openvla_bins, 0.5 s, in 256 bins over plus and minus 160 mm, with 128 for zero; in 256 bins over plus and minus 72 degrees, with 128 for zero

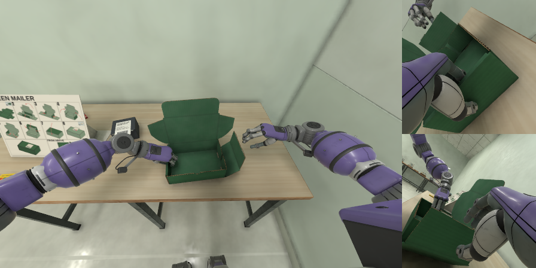R 203 37 562, -68 44 58, -72 -53 -44, 40, tips 15 19 124, 24 75 125, 6 74 125, -10 40 66. L -143 131 604, 12 49 86, -99 10 8, 5, tips 15 -35 123, 23 -56 124, 6 -55 124, -10 -44 55. Base. Camera 572, 0 -69 -73

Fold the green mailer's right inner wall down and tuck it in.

102 149 151 128 120 125 98 128 125 128 128 127 128 128 128 128 128 128 129 128 128 128 128 128 128 0 128 128 128 128 128 128 128 128 128 128 128 128 128 128 128
